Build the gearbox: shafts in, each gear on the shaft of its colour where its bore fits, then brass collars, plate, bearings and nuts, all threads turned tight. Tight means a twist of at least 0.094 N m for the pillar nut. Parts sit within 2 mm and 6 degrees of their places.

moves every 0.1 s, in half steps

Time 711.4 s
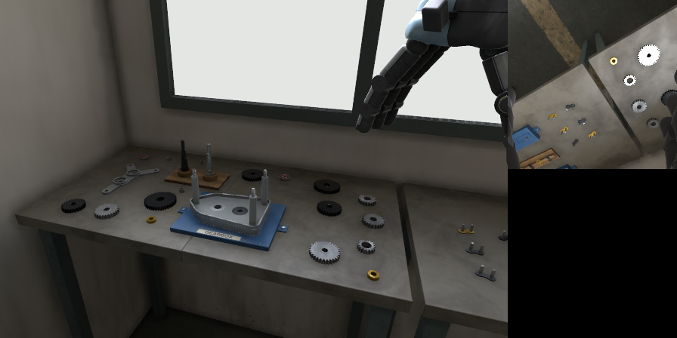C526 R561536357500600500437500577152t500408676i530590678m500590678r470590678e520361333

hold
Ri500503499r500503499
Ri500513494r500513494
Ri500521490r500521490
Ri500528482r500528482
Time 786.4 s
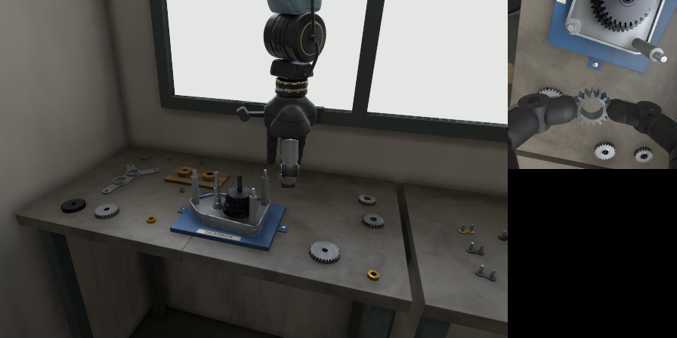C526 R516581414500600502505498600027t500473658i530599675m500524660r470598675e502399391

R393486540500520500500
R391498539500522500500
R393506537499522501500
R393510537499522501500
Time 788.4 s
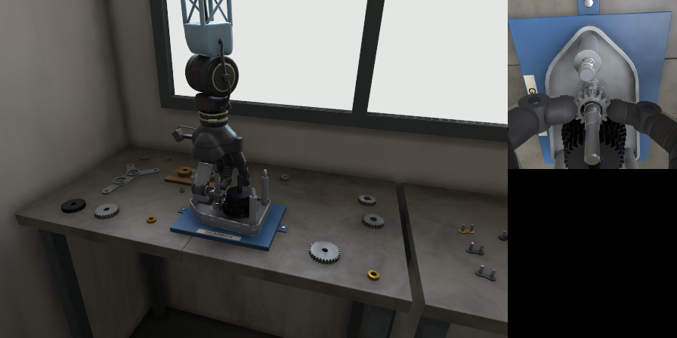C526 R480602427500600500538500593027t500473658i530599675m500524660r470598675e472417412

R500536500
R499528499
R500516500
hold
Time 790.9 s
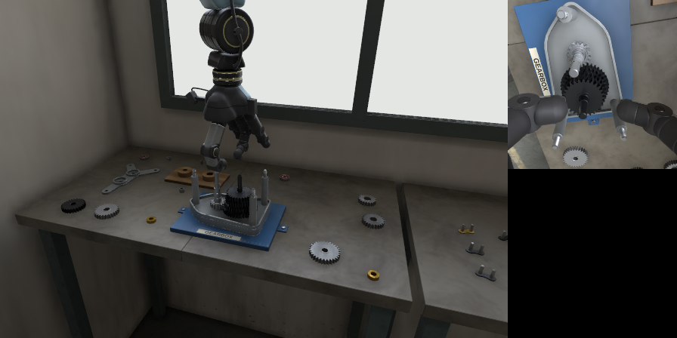C526 R490579428501600502548498588045t500465658i530620661m500533660r470622660e470397406

R611486521497514500500i500503497e531510493
R613496522499514499500i500503497e535522497
R611506520501514499500i500503497e538530500
R611510521501514499500i500503497e543538501
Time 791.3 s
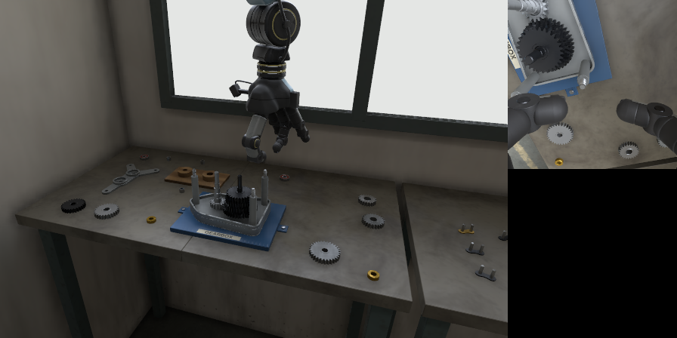C526 R513577433500600501557499582045t500465658i530617664m500533660r470623658e477401405

R610518522501514499500e545546501
R610526522501514499500i500505496e548556501
R606536521501514499500e548566501
R603544518501514499500e550574499
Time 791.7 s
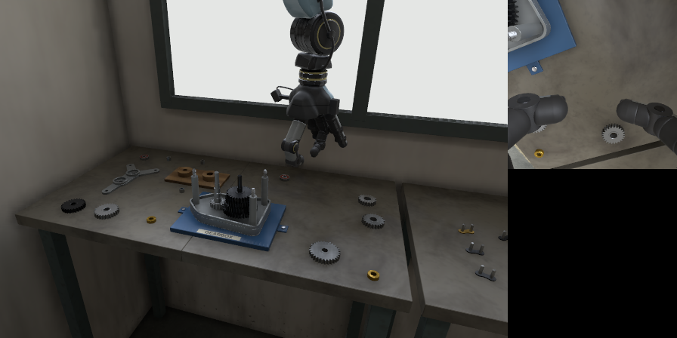C526 R532581437501600501564499577045t500465658i530617664m500533660r470623658e487413405

R600550518501514499500i500505496e547582499
R597554518501514499500i500505496e545588498
R596558520501512499500e544594494
R597560518503514497500e543600491
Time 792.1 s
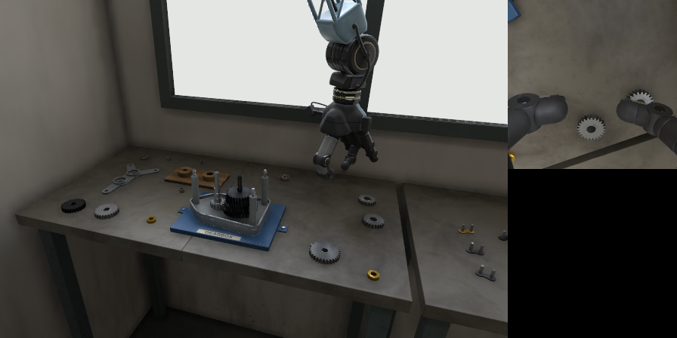C526 R552592441501600500571500571045t500465658i530623659m500533660r470623658e496431405

R596558517503514497500
R593554517503514497500
R574546514504510498500
R554534512504508498500
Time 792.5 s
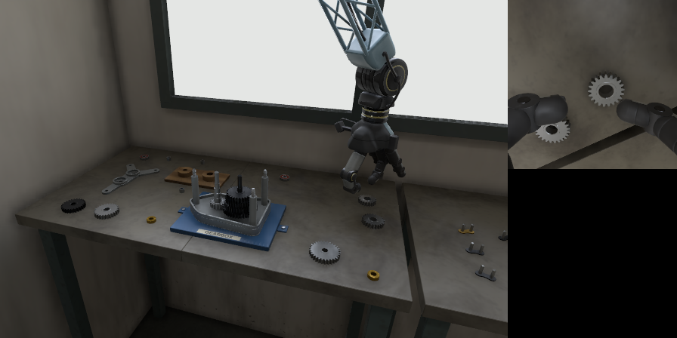C526 R571603444501600500577499563045t500465658i530625657m500533660r470623658e504452401

R529516507
hold
R500500500
hold
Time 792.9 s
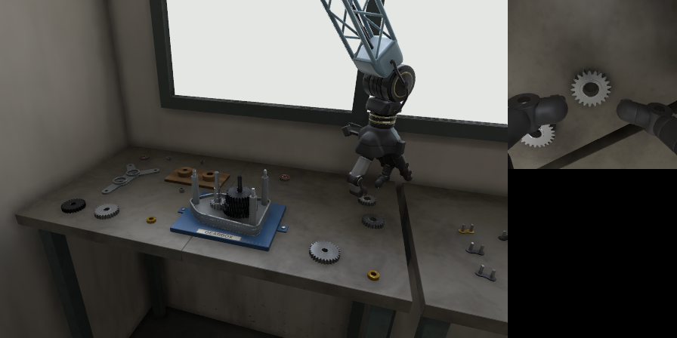C526 R576606445502600502579498562045t500465658i530625657m500533660r470623658e506456400

hold
R499514501
R496528504
R497534503
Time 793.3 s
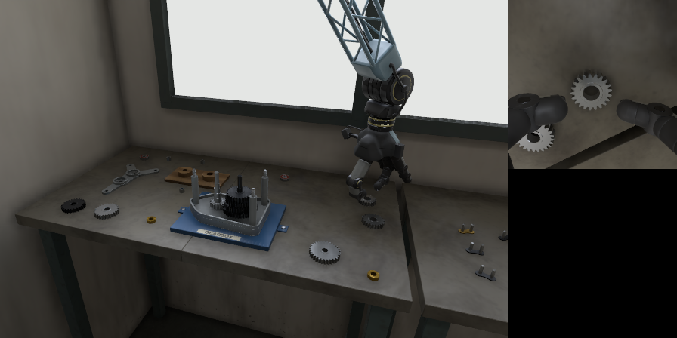C526 R576608445502600502579498562045t500465658i530625657m500533660r470623658e506459399

R500528503500500500500
R500526500
R500524500
R500516500
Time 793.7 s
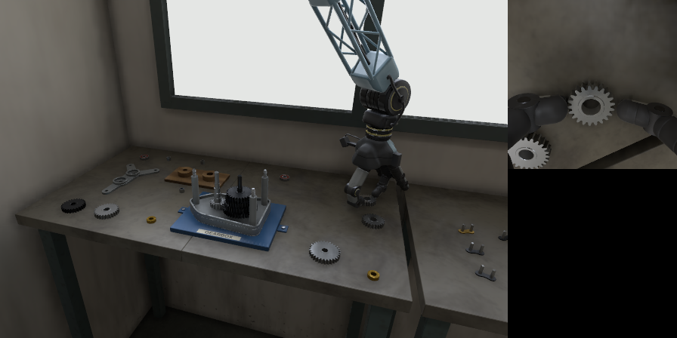C526 R576615446502600501579498562045t500465658i530625657m500533660r470623658e507465398

hold
R500502500t500503500m500498500
Rt500507500m500495500
hold
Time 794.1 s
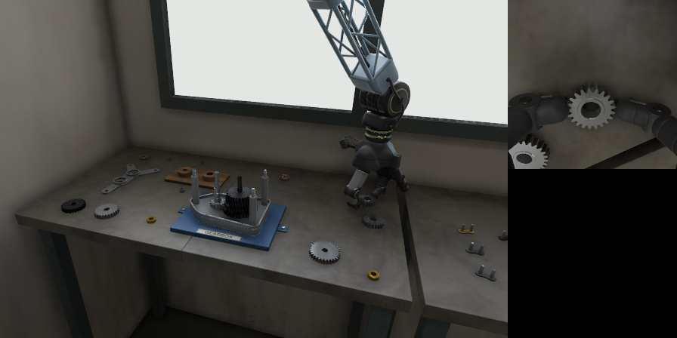C526 R576615446502600501579498562040t500468657i530625657m500530660r470623658e507465398

Rt500501500m500495500
Rt500499500m500498499
Rt500502499i500496503m500494497r500499501
Rt500506498i500493506m500490496r500495504
Rt500507498i500493506m500489495r500491507
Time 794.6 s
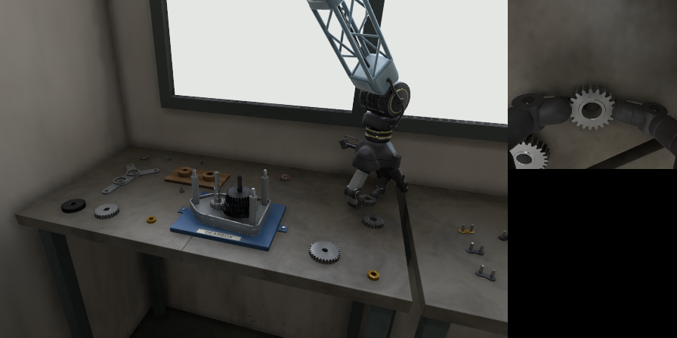C526 R576615446502600501579498562036t500469657i530620660m500528659r470620661e507465398

Rt500508498i500492506m500489496r500491507
R501498499i500492506m500489496r500492506
R501494499i500492506r500492505
R500490500i500492505r500492505
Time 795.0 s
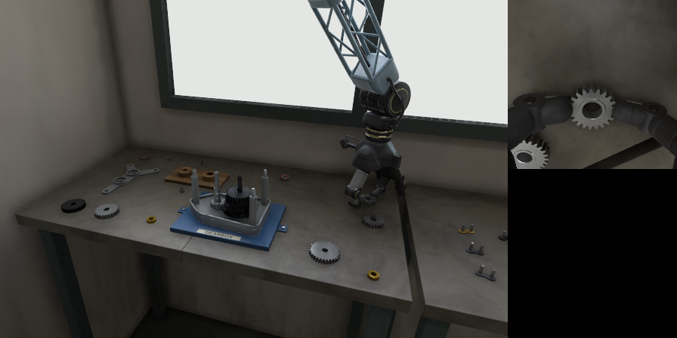C526 R576615446502600502579498562035t500470657i530615665m500528659r470611667e507465398

R499486501i500492505r500492505
Ri500492505r500492505
R500494500i500492505r500492505
Ri500492505r500494503
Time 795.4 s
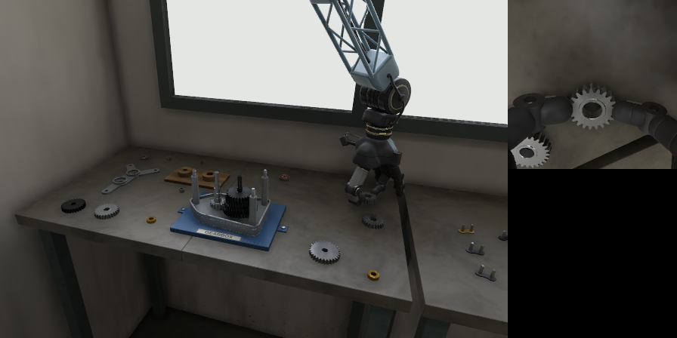C526 R576613446502600502579498562035t500470658i530605672m500528659r470602673e507463398

Ri500492505
hold
Ri500495502r500497501
R499500499i500498501r500496502
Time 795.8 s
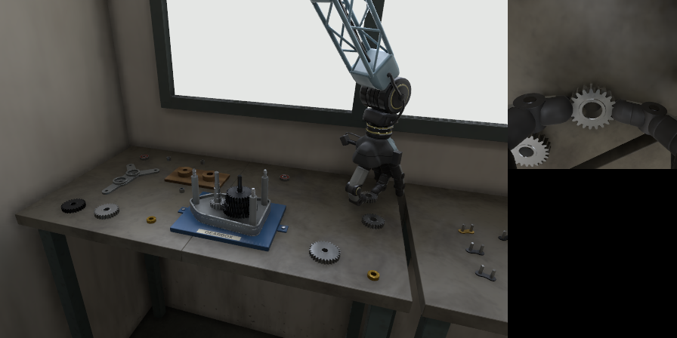C526 R576613446502600502579497562035t500470658i530601674m500528659r470599674e507462399

R494488497
R487476496i500496502r500496502
R473466494499496501500
R456464492499494501500e474442522
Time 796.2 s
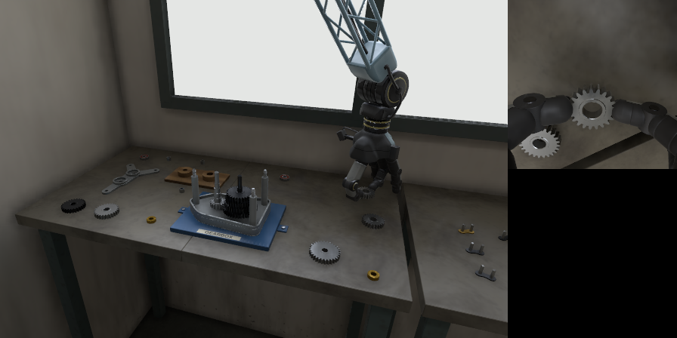C526 R572608445502600502578498563035t500470658i530597675m500528659r470595676e505456400

R431458486500488500500
R413452483499484499500i500498501r500499500
R400446479499480501500
R397448479499480501500
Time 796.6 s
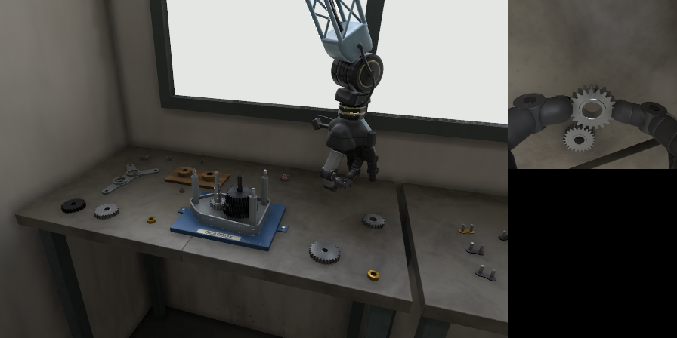C526 R555599441502600502570497571035t500470658i530596676m500528659r470594676e498437405

R397448479499480501500
R397448479497480500500
R397448479497480500500
R397448479499480501500e452422502
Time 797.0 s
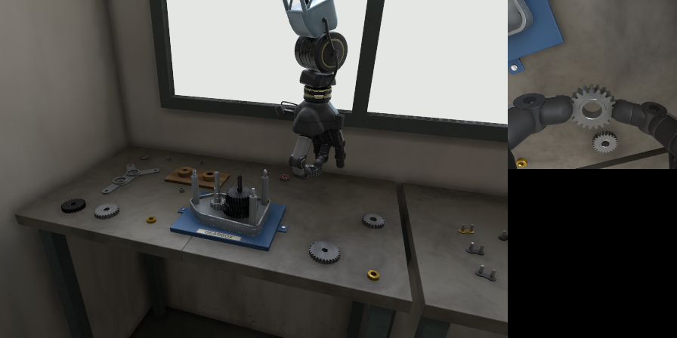C526 R534589437503600502559497580035t500470658i530596676m500528659r470594676e490418405

R400450479499482501500e452426499
R397450479497482503500
R397454479499480501500
R394460479499480501500
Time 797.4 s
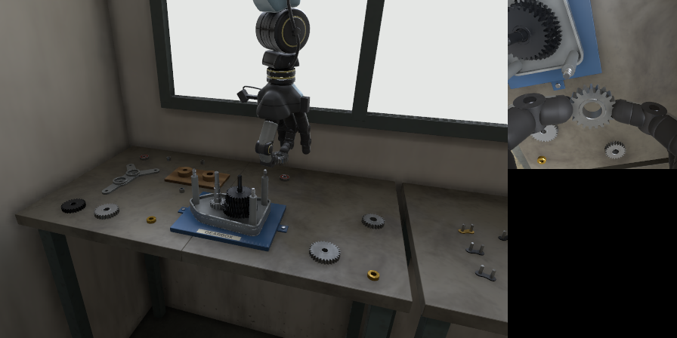C526 R513579433502600503548497588035t500470658i530596676m500528659r470594676e481403404

R391474477499482501500
R389490477499480501500
R391510477499480501500
R397524479499482501500
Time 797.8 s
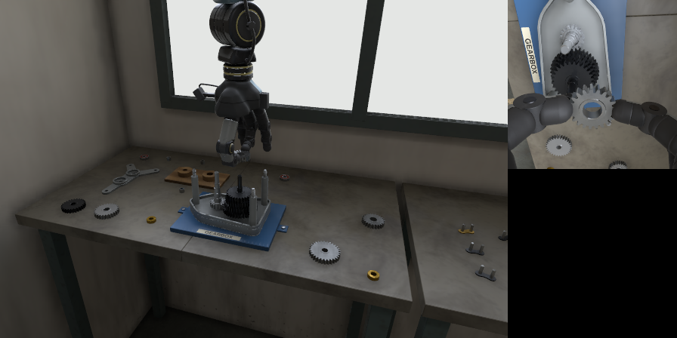C526 R490578428501600503535497593035t500470658i530596676m500528659r470594676e473396404

R416528483499486501500
R439522487499490501500
R469512493499494501500
hold
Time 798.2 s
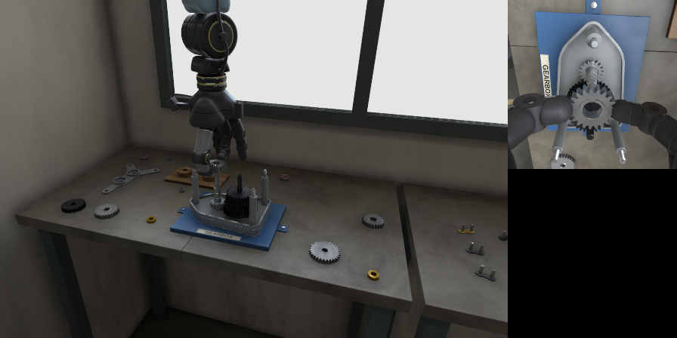C526 R480582426501600502529498596035t500470658i530596676m500528659r470594676e469399407

hold
hold
R500520500497500500500
R500544500496500502500
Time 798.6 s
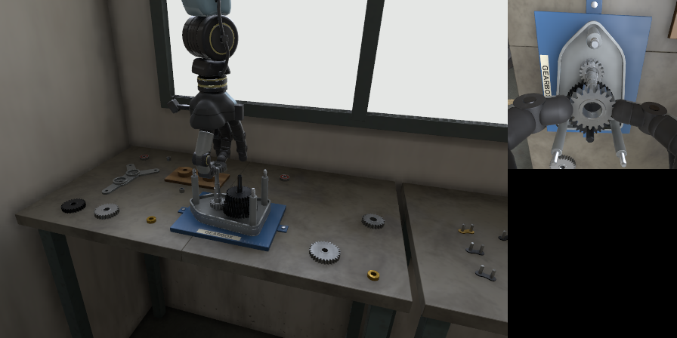C526 R480583426501600501529499596035t500470658i530596676m500528659r470594676e469400407

R500568500496500502500
R501574501
R501566499
R499552499
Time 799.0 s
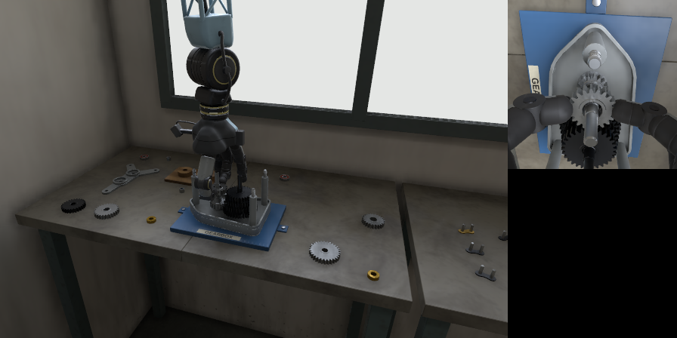C526 R480597426500600499529501596035t500470658i530596676m500528659r470594676e470414412

R499538499
R500530500t500508496m500489497
R501516499
hold
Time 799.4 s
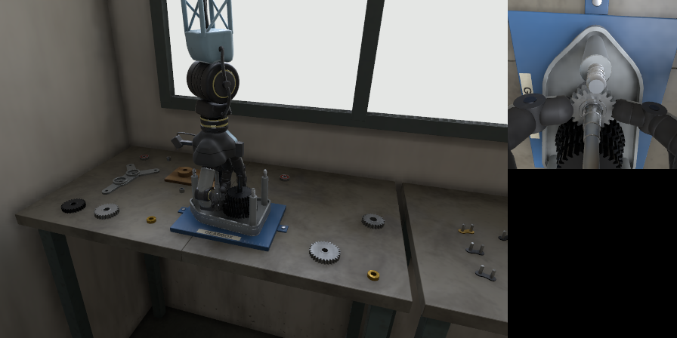C526 R480604426500600499529501596035t500470657i530596676m500528660r470594676e472420413

hold
R500500500
hold
hold
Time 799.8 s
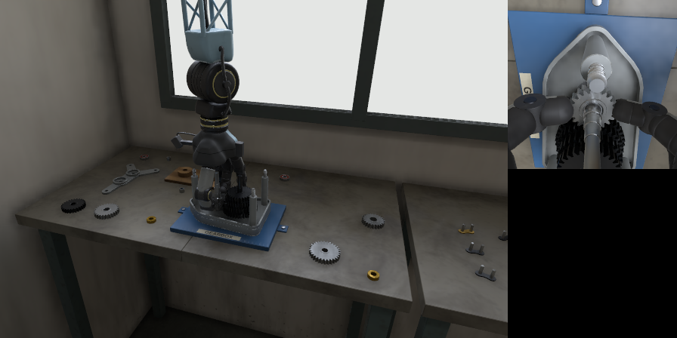C526 R480604426500600500529500596035t500470657i530596676m500529660r470594676e472420413

hold
Rt500505498m500491497
Rt500502499m500497499
Rt500499500m500500501
Rm500501500
Rt500499500
